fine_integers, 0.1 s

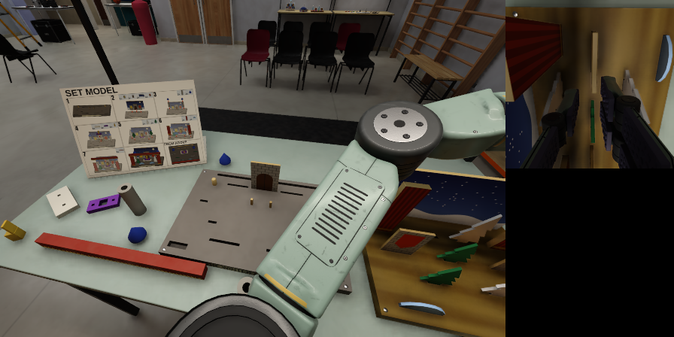R 273 -590 135, 0 0 -100, -91 41 0, 21. Base. Camera 236 -19 467, 71 -17 -69, -23 -97 0
27310,-59039,13455,-17031,26342,20,2101,0,0,0

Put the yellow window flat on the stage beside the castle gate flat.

25876,-61162,9655,-17035,26394,-92,2100,1,13,1
